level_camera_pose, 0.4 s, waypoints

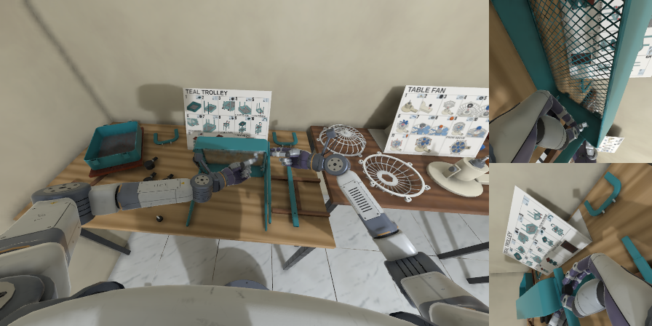R 113 457 446, -100 1 8, 7 60 80, 14, tips 15 32 124, 24 60 125, 6 61 125, -10 43 56, -22 42 51. L 36 472 418, 90 -27 33, -3 -81 -59, 0, tips 16 -39 124, 16 -53 126, 6 -45 64, -10 -43 57, -22 -41 52. Base. Head 5 49. Camera 618, 0 76 65, 100 0 0
R528614362400501508507560580014t500500500i500500500m500500500r500500500l500500500 L509618354590473533497419441000t500500500i500500500m500500500r500500500l500500500 B500500500 E500500

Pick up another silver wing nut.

R528614361400500508506561579000t501512496i499495499m500495498r501499501l501499501 L510617359590473533497419441000t501496499i501505498m500501502r500501502l501501502 B500501500 E504501
